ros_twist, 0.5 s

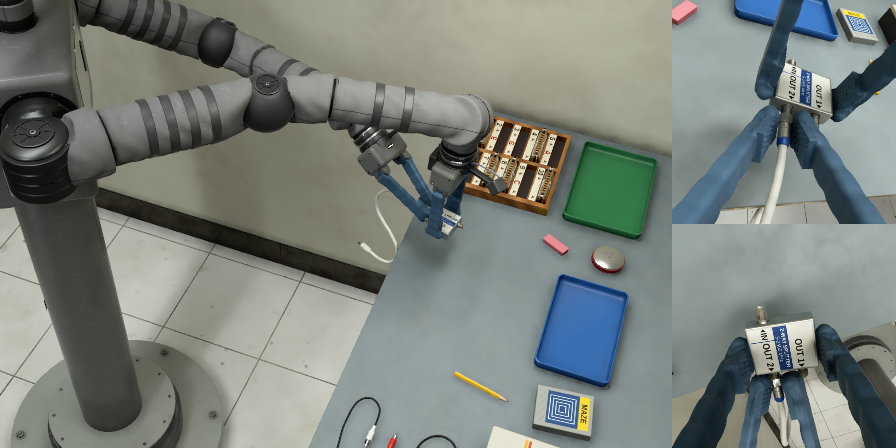R 717 -220 925, -3 2 -100, -71 -70 1, 54. L 698 -183 912, 50 -68 -53, -69 -69 23, 10. Camera 243 -1366 2241, 15 66 -74, 98 -21 2

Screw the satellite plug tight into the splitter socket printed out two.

right_twist: {linear: {x: 0.000, y: 0.000, z: 0.000}, angular: {x: 0.00, y: 0.00, z: 0.00}}
right_gripper: {position: 0.044}
left_twist: {linear: {x: 0.004, y: 0.004, z: 0.002}, angular: {x: 1.09, y: -1.13, z: -0.09}}
left_gripper: {position: 0.007}
